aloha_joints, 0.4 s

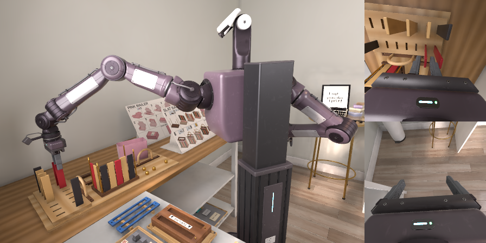R joints -49 31 12 126 25 -60 51, 322 -477 -5, 40 -55 -73, -81 -59 0, 110. L joints 145 55 123 62 11 55 55, 259 777 130, 0 0 -100, 88 47 0, 24. Torso joints 663. Base. Camera -721 499 542, 92 -28 -27, -31 -95 -6
[2.535, 0.966, 2.147, 1.088, 0.188, 0.964, 0.966, 0.22, -0.854, 0.542, 0.210, 2.202, 0.428, -1.051, 0.887, 1.00, 0.663, 0.000, 0.000, 0.000]

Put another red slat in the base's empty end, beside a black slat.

[2.541, 0.972, 2.147, 1.084, 0.191, 0.967, 0.965, 0.00, -0.854, 0.542, 0.209, 2.202, 0.428, -1.051, 0.887, 1.00, 0.663, 0.000, 0.000, 0.000]
